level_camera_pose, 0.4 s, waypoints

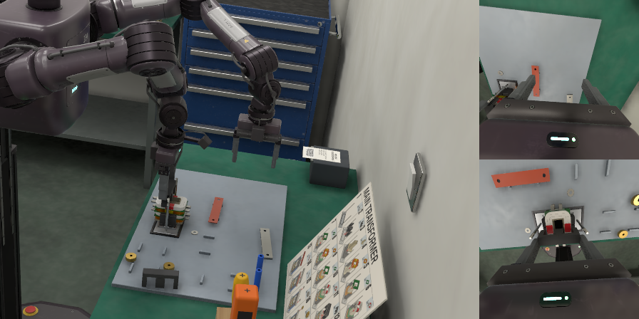R -84 863 1486, 0 100 0, -12 0 -99, 80. L 137 828 1614, 0 100 0, 99 0 -10, 95. Base. Camera 975, 5 46 89, 99 -12 0
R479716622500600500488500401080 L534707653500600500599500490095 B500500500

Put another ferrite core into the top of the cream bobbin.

R479721622500600501488501401071
